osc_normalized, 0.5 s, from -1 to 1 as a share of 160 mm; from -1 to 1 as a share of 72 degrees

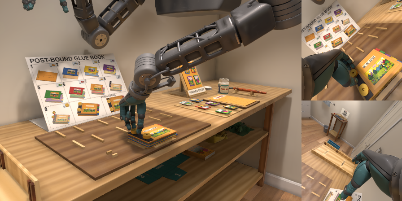R 506 -214 432, 0 0 -100, 100 0 0, 96, tips 15 -12 123, 21 106 124, 4 106 125, -13 107 122. L 381 53 56, 0 1 -100, 25 97 1, 34, tips 15 -22 124, 24 -71 126, 7 -72 125, -10 -40 65. Base. Camera 883 596 333, -71 -67 -24, -69 73 0

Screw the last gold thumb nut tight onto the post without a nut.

[0.000, 0.000, 0.000, 0.000, 0.000, 0.000, -1.00, 0.000, 0.000, 0.000, 0.000, 0.000, 0.000, 0.000, 0.000, 0.000, 0.000, 0.000, 0.000, -0.006, -0.011, 0.000, -0.003, 0.001, 0.551, 0.30, 0.000, 0.000, 0.000, 0.000, 0.000, 0.000, 0.000, 0.000, 0.000, 0.000, 0.000, 0.000, 0.000, 0.000, 0.000]
